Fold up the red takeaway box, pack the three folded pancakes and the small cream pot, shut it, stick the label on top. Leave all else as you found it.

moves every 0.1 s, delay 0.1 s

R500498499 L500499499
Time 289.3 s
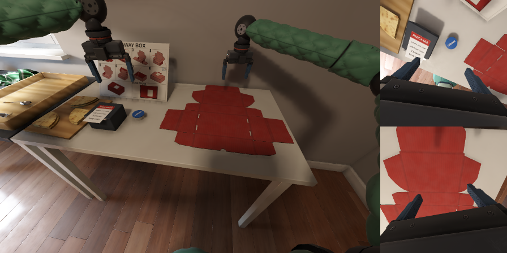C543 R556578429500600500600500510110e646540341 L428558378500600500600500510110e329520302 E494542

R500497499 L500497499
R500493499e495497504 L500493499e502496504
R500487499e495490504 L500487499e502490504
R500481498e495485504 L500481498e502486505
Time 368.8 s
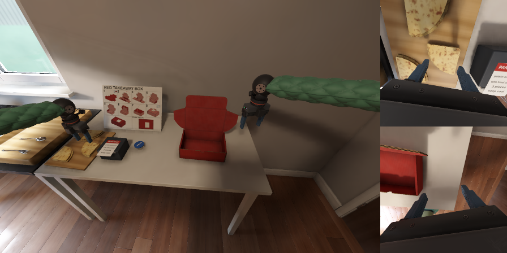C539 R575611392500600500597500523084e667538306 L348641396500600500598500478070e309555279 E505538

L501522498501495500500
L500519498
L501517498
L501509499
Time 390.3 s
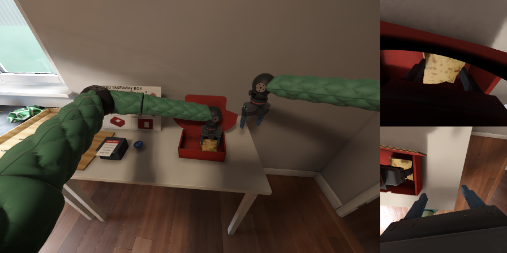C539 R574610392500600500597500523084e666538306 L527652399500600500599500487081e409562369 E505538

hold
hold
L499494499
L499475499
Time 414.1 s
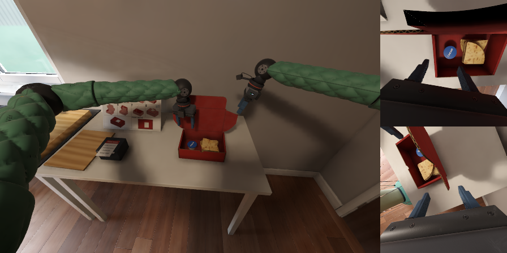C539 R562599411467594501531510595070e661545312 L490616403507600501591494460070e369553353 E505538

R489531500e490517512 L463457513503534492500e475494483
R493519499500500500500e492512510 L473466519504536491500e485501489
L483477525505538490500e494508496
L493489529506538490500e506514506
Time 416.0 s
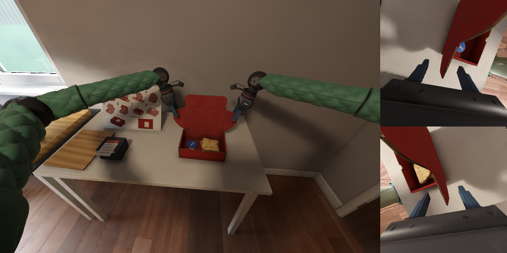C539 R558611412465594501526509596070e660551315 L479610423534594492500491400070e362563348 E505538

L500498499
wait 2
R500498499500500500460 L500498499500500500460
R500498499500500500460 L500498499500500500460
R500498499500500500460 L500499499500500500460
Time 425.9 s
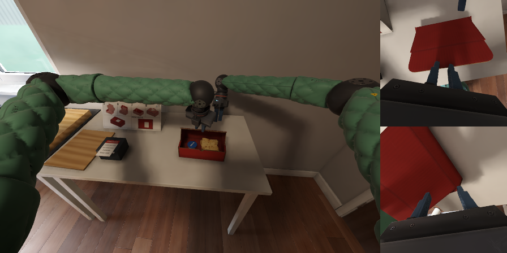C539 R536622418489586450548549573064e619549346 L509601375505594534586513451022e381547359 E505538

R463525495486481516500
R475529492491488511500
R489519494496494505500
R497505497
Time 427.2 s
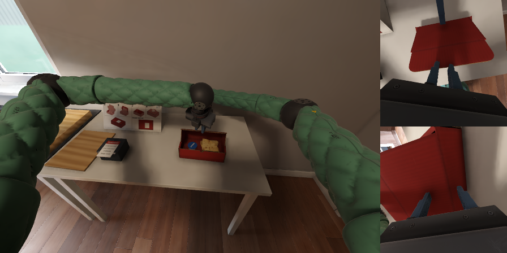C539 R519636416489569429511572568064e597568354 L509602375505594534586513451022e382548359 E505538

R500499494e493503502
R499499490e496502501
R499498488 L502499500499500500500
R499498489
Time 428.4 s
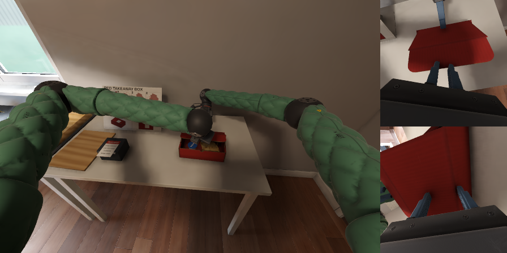C539 R519635413490570430510571569064e600567354 L509612370508581558587522456022e382554360 E505538

L501521503516500497500e504520501
L502519504513500498500
L502518506
L502515508501500500500
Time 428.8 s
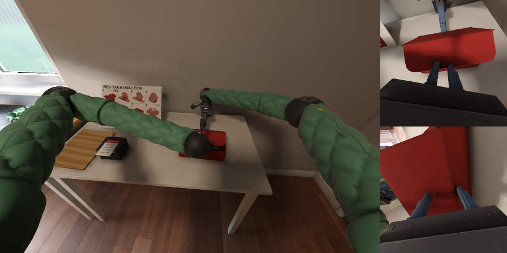C539 R518634412490570429510571569064e601566353 L509620371511567573588528461022e384559360 E505538

L502514509496500501500
L502511509494500501500
L502506506495500500500e499502498
L501502502498500500500e500500499
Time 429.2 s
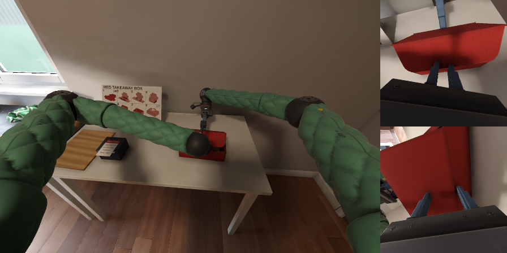C539 R518634412490570429510572569064e601566353 L510626375510571569588526460022e384563360 E505538

hold
hold
hold
R500503498 L501505500497500500500
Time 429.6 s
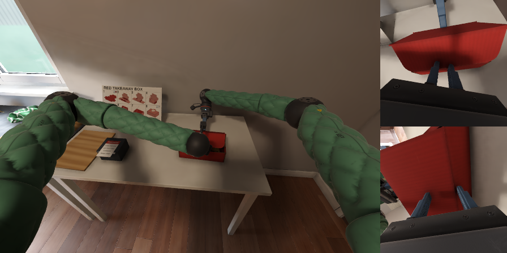C539 R518635412490570429510572569064e600567353 L510627375510572569588526460022e384564360 E505538

R500506498 L501512501494501501500
R500506497500501500500 L502512504490501501500
R500504497501501500500 L502509506488500502500
R501502497502500500500 L502508505486500502500e500500500
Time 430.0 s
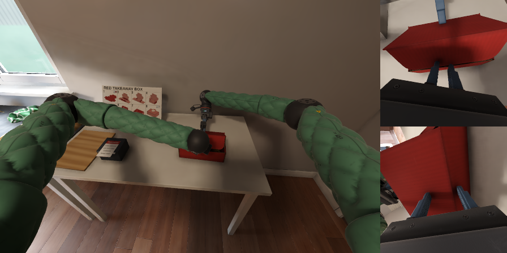C539 R518638412489570430511571569064e600568353 L510631377509579560587523457022e383565359 E505538

R501503497502500500500 L502509503486500502500e501498501
R501504497503500500500 L501508500486500502500
R501505497503499500500 L501508498486500502500
R501505497503500499500 L501507499487500502500
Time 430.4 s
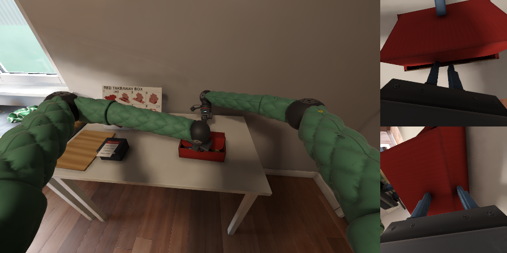C539 R518638412490573432511569572064e602567353 L510635377506590543587516453022e383564360 E505538

R500506497504500499500 L500505498490501501500
R500506496506500499500 L500499492
R500507496508500499500 L498492487502499499500
R500509496510500499500 L494487487506495497500
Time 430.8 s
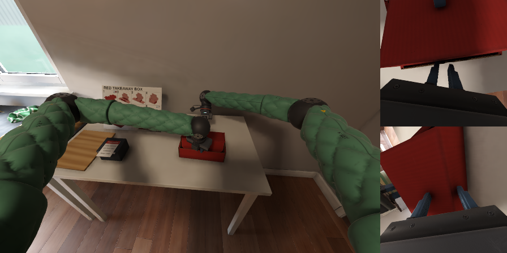C539 R518640412490577437512564576064e603567352 L510637375505595532587512451022e383565359 E505538

R501508497512500498500e503496500 L490487490507491495500
R501507498513500498500 L488487491508489493500
R501504499512500498500 L488487491508489493500
R501504499511500498500 L488487492508489493500e487503493
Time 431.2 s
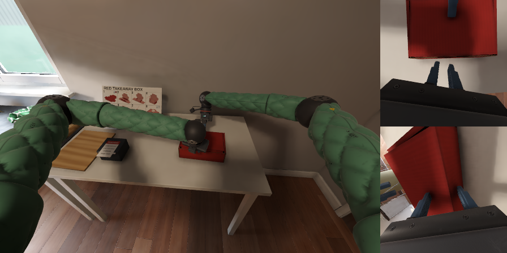C539 R518643411492586450513551585064e608564351 L505632371508590543593509465022e378565357 E505538

R501503500510500499500 L489486493509489493500
R501503499 L488486492509489493500
R501503499503499499500 L489487493507490494500
L494492496504494496500
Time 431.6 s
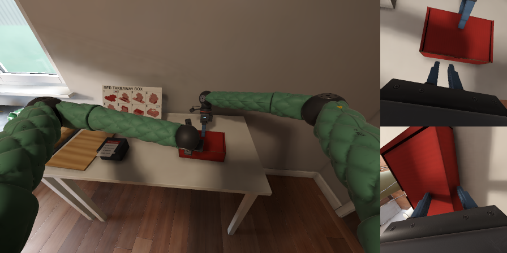C539 R518643412493591459514542590064e612561350 L500626368509583556598502481022e372566354 E505538

R501504499501500500500 L499497498
hold
L501499499
hold
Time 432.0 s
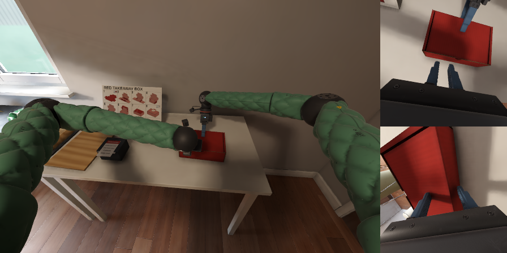C539 R518643412494591458513542590064e611561350 L499625368509581558599500485022e371567353 E505538

hold
L501499499
L502500499
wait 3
R502484499508500499500e504487499 L474497504501509507512e472489484
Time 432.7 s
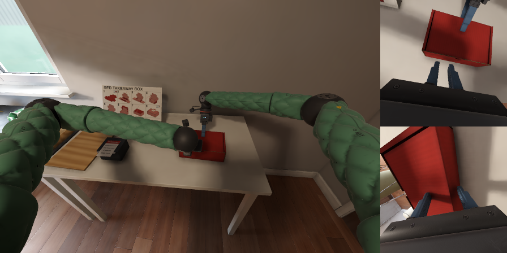C539 R518643412494591458513542590064e611561350 L499625368509581558599500485022e371567353 E505538

R505466498514500498500e514472495 L448496509501518513500e444477466
R514462492516500497500e525471489 L437494508501521514500e437473456
R526471485515500498500e534479483 L437495507501522515500e441476453
R535480482514500498500e539485478 L439495510501522515500e446482450
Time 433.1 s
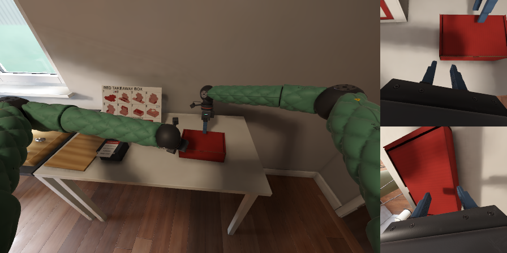C539 R521633410496596473514527595064e620551346 L481624370509582557592515464034e352559340 E505538

R540487481513500498500e540489475 L441496511501521515500e450485448
R541491480513500498500e540490473 L439497510501521515500e456487444
R538491481512500499500e536492473 L438497507502521515500e460491443
R523493487507500499500 L437497502503520515500e462498440
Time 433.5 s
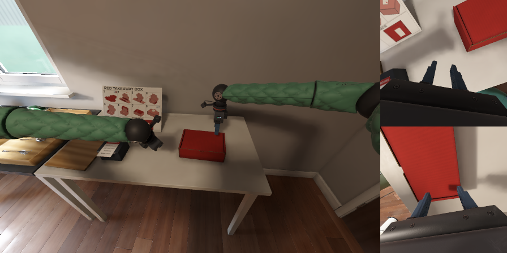C539 R537627403499600494515506599064e639544334 L454623376509583555570534437034e329552317 E505538

R508496495 L438497497505519515500e467502439
R500500499 L441498493506517515500e470504439
L443499489507516514500
L448499484507514513500
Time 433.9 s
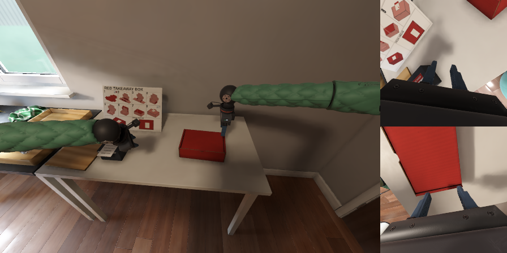C539 R543625400500600500515500599064e645542330 L427623376507581558540551424034e313552288 E505538

L449499481508513513500
L451499478509513512500
L452500477509512511500
L452500477509511510500e496512424
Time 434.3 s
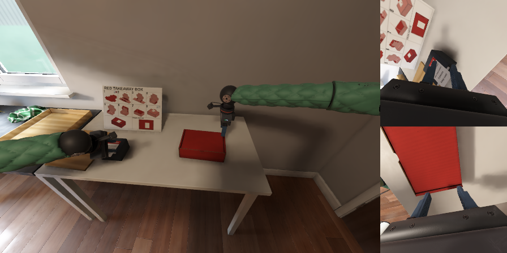C539 R544626400500600500515500599064e646542330 L404623368506575566513565425034e304557254 E505538

L455500478509511510500e501512428
L473499486506507506500
L491499495
hold
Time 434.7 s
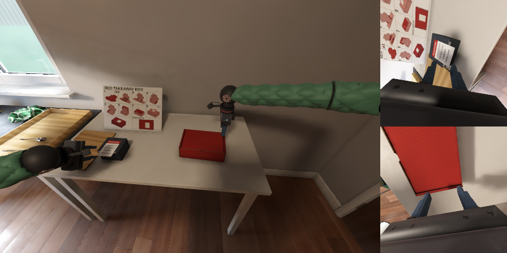C538 R544625401500600500515500599064e646542331 L387623361507567574494574433034e304561225 E505538

hold
L501498499
hold
R501497497 L501497498
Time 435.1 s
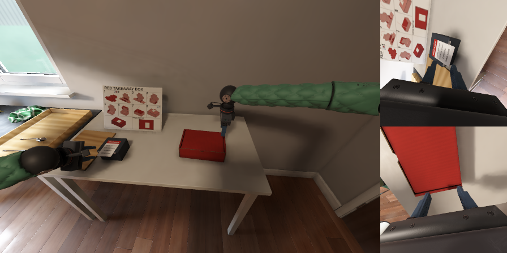C539 R544626401500600500515500599064e645542330 L386623361507567574494574433034e304561224 E505538

R501497497 L501497498
hold
L501498499
hold
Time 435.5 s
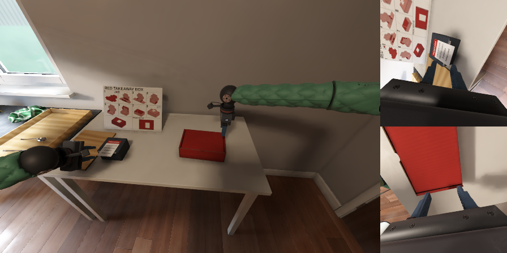C539 R544625400500600500515500599064e646542330 L386623361507567574494574433034e304561224 E505538

hold
L500506501508500500500
L500513502515500499500
L500516501517500499500
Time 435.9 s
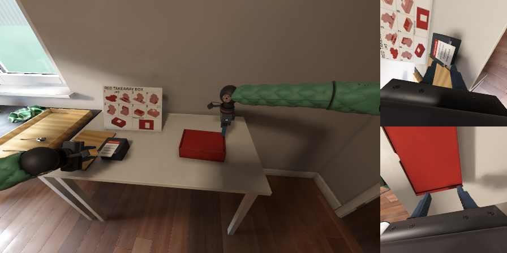C539 R544625400500600500515500599064e646542330 L386624361507564577494577437034e304561223 E505538

R500498499 L500516501517500499500e500506506
L501517503517500498500e500508513
L502518506516500498500
L502515511512500499500
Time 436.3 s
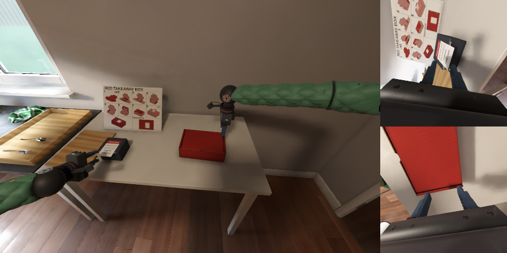C538 R544625400500600500515500599064e645542331 L386632363508542590496591458034e304565223 E505538

L502510516507500500500e497492541
L502508519e497484548
L503506519e499486545
L503503512e500493530
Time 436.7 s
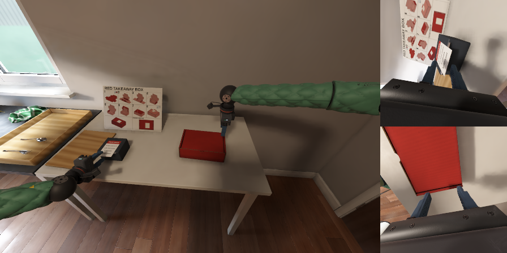C539 R544625400500600500515500599064e646542330 L387639369508531595497595469034e304564237 E505538

L501499503e500495516
hold
hold
hold
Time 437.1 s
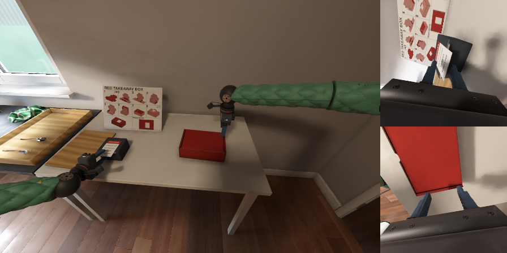C539 R543625400500600500515500599064e646542330 L387640372508531595497595469034e303562242 E505538

hold
L501499501
L501499501
hold
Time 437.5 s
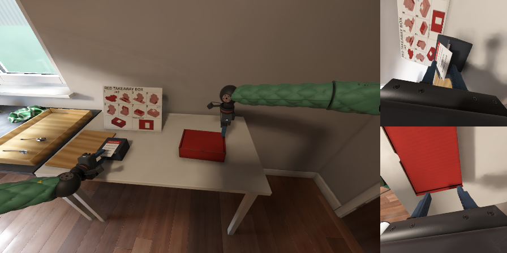C539 R544625400500600500515500599064e646542330 L387640373508531595497595469034e303562243 E505538

hold
L500498499500500500466
hold
L501499499
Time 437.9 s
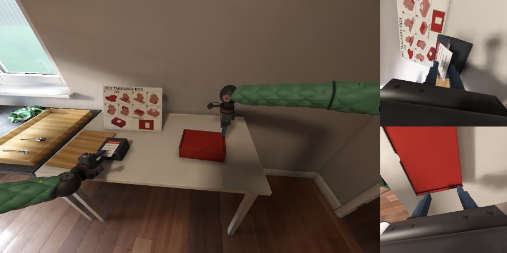C539 R544625400500600500515500599064e646542330 L387640373508531595497595469015e303562243 E505538

hold
L501502498
hold
hold
L501498499
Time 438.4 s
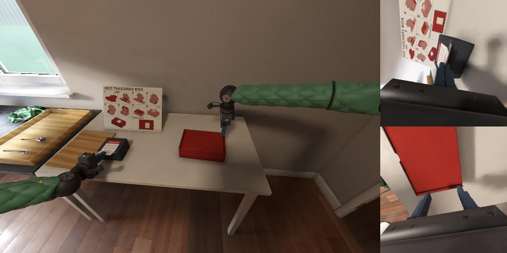C539 R543625400500600500515500599064e645542330 L387639373508530595497595470000e303562243 E505538

L501492499
L502483501
L502476503e499494501
L502470503500501500500e500492499
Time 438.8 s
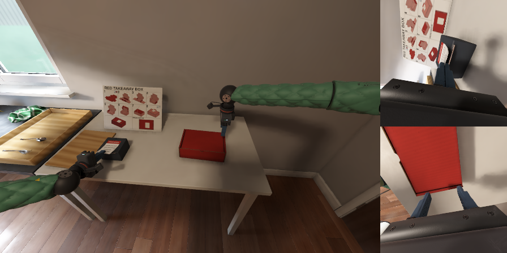C539 R544625400500600500515500599064e646542330 L387636374508531595497595469000e303562241 E505538

L502465502
L510464505
L521469511
L536479518
